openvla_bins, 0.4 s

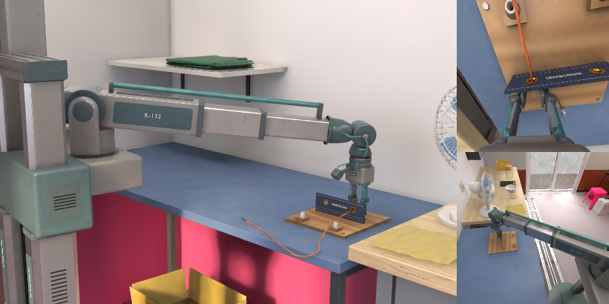R 382 169 1895, 0 98 22, -60 -18 78, 22. Base. Camera 622, 0 -98 -22

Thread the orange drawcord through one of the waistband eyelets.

128 128 128 128 128 128 3 128 128 128
